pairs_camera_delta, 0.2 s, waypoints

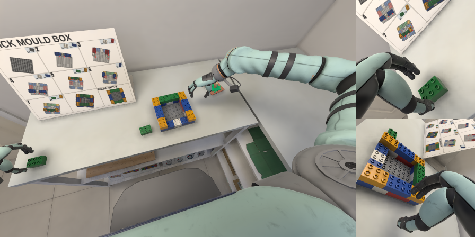R 91 -103 565, -4 48 87, -99 -10 1, 46, tips 12 10 105, 20 68 105, 5 69 105. L -521 143 441, -4 48 87, 28 84 -45, 50, tips 12 -8 104, 20 -71 105, 6 -71 105. Base. Head -15 53. Camera 528, 4 -48 -87

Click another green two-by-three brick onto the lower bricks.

R: position x=+0 y=+0 z=+0 grip=-1 thumb thumb_x=+0 thumb_y=+0 thumb_z=+0 index index_x=+1 index_y=+1 index_z=+0 | L: position x=-2 y=+11 z=+25 rotation rx=-0.3 ry=+0.5 rz=+0.6 grip=-7 thumb thumb_x=+0 thumb_y=-6 thumb_z=+0 index index_x=+0 index_y=+4 index_z=+0 middle middle_x=+0 middle_y=+2 middle_z=+0 | base forward=+0 left=+0 turn_left=+0.0
